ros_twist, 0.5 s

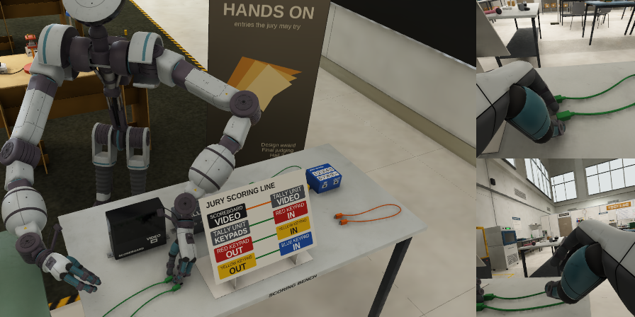R 862 208 105, 1 86 -51, 76 33 56, 31, tips 21 32 153, 30 83 155, 6 84 154. L 737 440 22, 37 -34 -86, -74 -67 -5, 9, tips 21 -37 153, 23 -79 155, 9 -54 93. Base. Camera 1728 682 1268, -81 -3 -58, -9 99 6

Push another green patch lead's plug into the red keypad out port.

right_twist: {linear: {x: 0.000, y: 0.000, z: 0.000}, angular: {x: 0.00, y: 0.00, z: 0.00}}
right_gripper: {position: 0.031}
right_thumb: {thumb_x: 0.000, thumb_y: 0.000, thumb_z: 0.000}
right_index: {index_x: 0.000, index_y: 0.000, index_z: 0.000}
right_middle: {middle_x: 0.000, middle_y: 0.000, middle_z: 0.000}
left_twist: {linear: {x: 0.003, y: -0.005, z: -0.008}, angular: {x: 0.00, y: 0.00, z: 0.02}}
left_gripper: {position: 0.000}
left_thumb: {thumb_x: 0.001, thumb_y: -0.006, thumb_z: 0.000}
left_index: {index_x: 0.003, index_y: 0.014, index_z: 0.001}
left_middle: {middle_x: 0.000, middle_y: 0.000, middle_z: 0.000}
cmd_vel: {linear: {x: 0.000, y: 0.000}, angular: {z: 0.000}}
